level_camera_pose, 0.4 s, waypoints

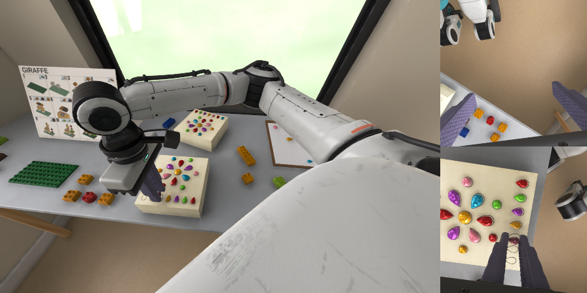R -168 371 185, 0 100 0, -10 0 -100, 18. L -397 167 -38, 0 100 0, -80 0 -61, 128. Base. Head -37 46. Camera 465, 0 72 70, 100 0 0
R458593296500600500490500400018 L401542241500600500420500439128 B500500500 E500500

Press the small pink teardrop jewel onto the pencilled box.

R458597296500600500490500400000 E501500
